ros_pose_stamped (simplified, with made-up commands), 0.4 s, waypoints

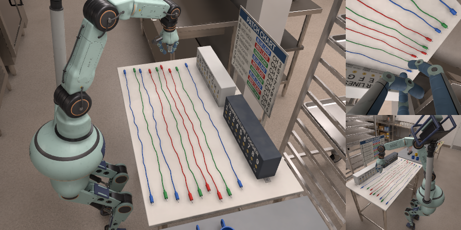R 436 264 205, 1 19 -98, 6 98 19, 29, tips 0 28 102, 17 10 147, -17 10 147. Base. Camera 131 -1050 1037, 18 71 -68, 97 -24 0
pose: {position: {x: 0.4357, y: 0.2643, z: 0.2055}, orientation: {x: 0.030, y: 0.995, z: 0.094, w: 0.004}}
gripper: {position: 0.0286}
thumb: {thumb_x: 0.0000, thumb_y: 0.0281, thumb_z: 0.1022}
index: {index_x: 0.0168, index_y: 0.0098, index_z: 0.1468}
middle: {middle_x: -0.0167, middle_y: 0.0098, middle_z: 0.1468}
base: {forward: 0.0000, left: 0.0000, turn_left: 0.000}

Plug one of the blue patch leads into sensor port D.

pose: {position: {x: 0.5231, y: 0.3522, z: 0.1207}, orientation: {x: 0.051, y: 0.985, z: 0.165, w: 0.013}}
gripper: {position: 0.0280}
thumb: {thumb_x: 0.0000, thumb_y: 0.0280, thumb_z: 0.1019}
index: {index_x: 0.0171, index_y: 0.0100, index_z: 0.1469}
middle: {middle_x: -0.0171, middle_y: 0.0100, middle_z: 0.1469}
